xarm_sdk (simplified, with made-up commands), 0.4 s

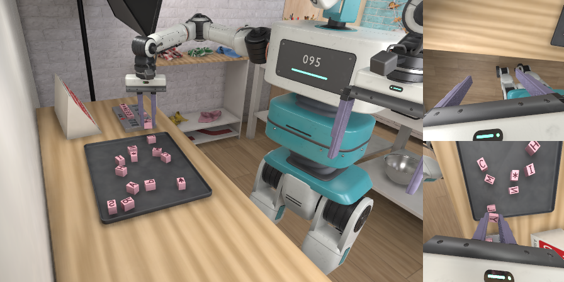R 336 -470 80, 0 0 -100, 86 -50 0, 27. L 290 241 255, 0 0 -100, 4 -100 0, 128. Base. Camera 810 375 530, -60 -64 -48, -75 66 6
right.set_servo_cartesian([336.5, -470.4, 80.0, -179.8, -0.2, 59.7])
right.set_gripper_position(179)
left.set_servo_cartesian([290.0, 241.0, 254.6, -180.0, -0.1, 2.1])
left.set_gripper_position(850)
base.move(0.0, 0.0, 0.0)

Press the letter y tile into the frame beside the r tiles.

right.set_servo_cartesian([323.4, -584.7, 77.8, -180.1, 0.3, 71.8])
right.set_gripper_position(0)
left.set_servo_cartesian([290.0, 240.9, 254.6, -179.9, -0.1, 2.1])
